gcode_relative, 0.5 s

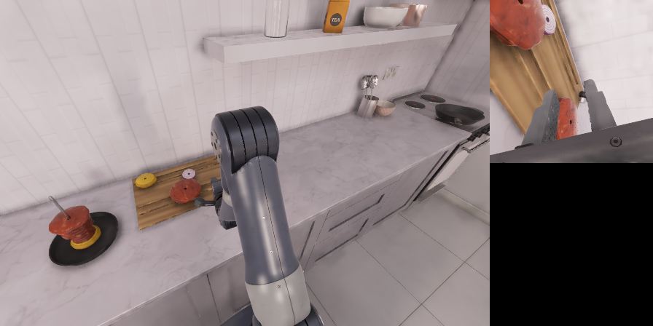R 575 -41 130, 95 -9 -30, 30 -2 95, 30. Base. Camera 17 114 701, 69 -36 -63, -46 -89 0

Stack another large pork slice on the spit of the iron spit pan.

G91 G1 X23.3 Y-123.5 Z-24.1 A1.0 B2.2 C3.5 S30.1
